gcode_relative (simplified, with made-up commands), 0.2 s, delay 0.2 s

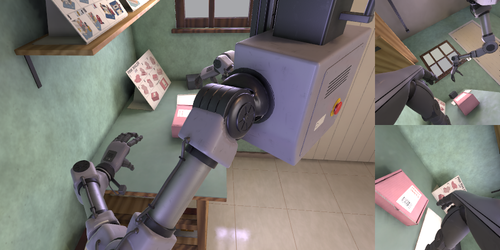R 610 -364 1032, 23 -30 -93, 83 56 2, 96, tips 15 -12 123, 26 106 124, 5 106 125, -16 107 122, -39 99 105. L 420 243 1057, 34 -71 -61, -26 56 -79, 96, tips 15 12 123, 26 -105 124, 5 -106 126, -16 -107 122, -40 -102 103. Base. Camera -214 554 1653, 60 -55 -58, -69 -72 -4

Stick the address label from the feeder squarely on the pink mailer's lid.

M2
